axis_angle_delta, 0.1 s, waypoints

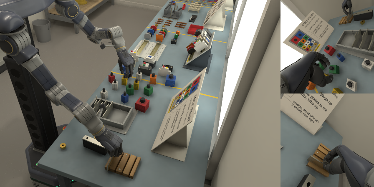R 588 -335 68, 0 0 -100, 100 -1 0, 0, tips 15 40 124, 23 55 126, 7 55 126, -10 40 61, -21 40 55. L 447 151 132, 0 0 -100, -86 51 0, 32, tips 15 -23 124, 24 -70 125, 6 -71 125, -10 -40 66, -21 -39 60. Base. Camera 877 -953 960, -22 74 -63, 95 32 5

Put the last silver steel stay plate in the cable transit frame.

right position: 0.1 0.0 4.4; rotation: 0.04 -1.00 -0.07 0.2; gripper: 0.0; thumb: 0.2 1.1 -0.4; index: -0.1 -0.6 -0.2; middle: 0.0 -0.5 -0.2; ring: 0.0 0.1 -0.4; little: 0.0 0.0 -0.2
left position: 0.1 0.0 0.0; gripper: 3.2; thumb: 0.0 0.0 0.0; index: 0.0 0.0 0.0; middle: 0.0 0.0 0.0; ring: 0.0 0.0 0.0; little: 0.0 0.0 0.0
base: 0.1 0.0 0.0
